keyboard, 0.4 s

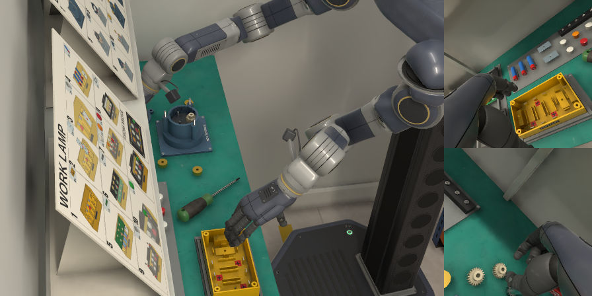R -192 1304 1363, 0 100 0, -93 0 -38, 10, tips 15 29 124, 15 65 125, 6 44 74, -10 40 66, -21 39 60. L 108 1207 985, 0 100 0, 96 0 27, 96, tips 15 12 123, 21 -106 124, 4 -106 125, -13 -107 122, -28 -104 102. Base. Camera 2146, 2 70 71, 100 -3 0

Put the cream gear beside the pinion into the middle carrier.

R> f11 s1 z2 index 0 2 0
